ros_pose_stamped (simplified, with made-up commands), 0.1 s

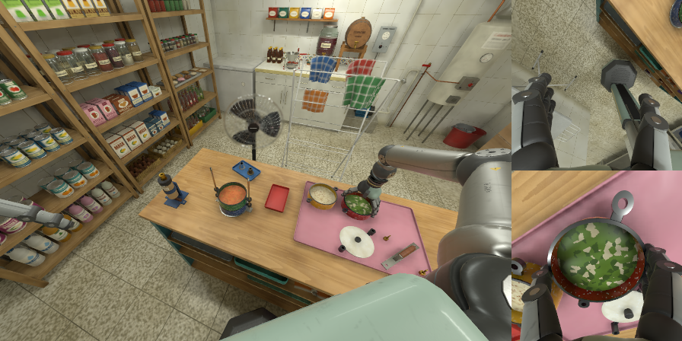R 452 -643 49, 0 0 -100, -86 -51 0, 126, tips 0 -76 144, 23 73 146, 0 78 144, -23 74 146. L 392 369 447, 0 0 -100, 0 -100 0, 126, tips 0 76 145, 23 -74 147, 0 -74 147, -23 -74 147. Base. Head -16 45. Camera 132 -23 756, 68 -20 -71, -28 -96 0
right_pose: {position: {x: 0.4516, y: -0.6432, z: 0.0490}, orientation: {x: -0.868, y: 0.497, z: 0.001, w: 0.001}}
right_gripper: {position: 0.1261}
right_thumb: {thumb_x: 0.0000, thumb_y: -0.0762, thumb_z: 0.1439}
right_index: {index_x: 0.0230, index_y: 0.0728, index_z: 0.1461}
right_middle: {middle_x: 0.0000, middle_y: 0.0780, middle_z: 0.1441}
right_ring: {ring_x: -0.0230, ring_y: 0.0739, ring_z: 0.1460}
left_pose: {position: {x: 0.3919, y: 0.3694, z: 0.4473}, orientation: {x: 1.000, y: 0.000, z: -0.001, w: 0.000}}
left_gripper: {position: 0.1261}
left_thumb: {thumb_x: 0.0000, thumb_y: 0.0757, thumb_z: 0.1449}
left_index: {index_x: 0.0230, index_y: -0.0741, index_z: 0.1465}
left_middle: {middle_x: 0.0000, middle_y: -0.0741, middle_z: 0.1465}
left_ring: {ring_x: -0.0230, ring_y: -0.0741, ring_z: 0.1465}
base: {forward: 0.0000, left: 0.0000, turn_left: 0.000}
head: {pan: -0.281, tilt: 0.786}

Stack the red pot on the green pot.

right_pose: {position: {x: 0.4507, y: -0.6434, z: 0.0498}, orientation: {x: -0.868, y: 0.497, z: 0.003, w: 0.000}}
right_gripper: {position: 0.1220}
right_thumb: {thumb_x: 0.0000, thumb_y: -0.0443, thumb_z: 0.1515}
right_index: {index_x: 0.0230, index_y: 0.0571, index_z: 0.1510}
right_middle: {middle_x: 0.0000, middle_y: 0.0579, middle_z: 0.1512}
right_ring: {ring_x: -0.0230, ring_y: 0.0570, ring_z: 0.1509}
left_pose: {position: {x: 0.3916, y: 0.3689, z: 0.4475}, orientation: {x: 1.000, y: 0.000, z: -0.001, w: 0.000}}
head: {pan: -0.280, tilt: 0.786}
